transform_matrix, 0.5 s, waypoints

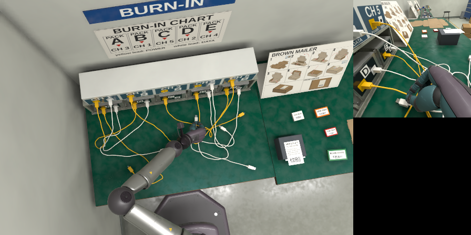R 601 -118 73, 63 -12 -77, -18 -98 0, 0, tips 15 40 124, 17 51 125, 6 44 71, -10 40 63, -21 39 57. Base. Camera 363 34 1581, 18 -4 -98, -17 -99 0
matrix: 0.753 -0.183 0.632 0.601 -0.141 -0.983 -0.117 -0.118 0.643 -0.001 -0.766 0.073; gripper: 0.000; thumb: 0.015 0.040 0.124; index: 0.017 0.051 0.125; middle: 0.006 0.044 0.071; ring: -0.010 0.040 0.063; little: -0.021 0.039 0.057
base: 0.000 0.000 0.000

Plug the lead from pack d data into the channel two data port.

matrix: 0.815 -0.203 0.542 0.627 -0.166 -0.979 -0.116 -0.116 0.555 0.005 -0.832 0.055; thumb: 0.016 0.044 0.123; index: 0.017 0.046 0.124; middle: 0.006 0.044 0.069; ring: -0.010 0.041 0.061; little: -0.021 0.040 0.055
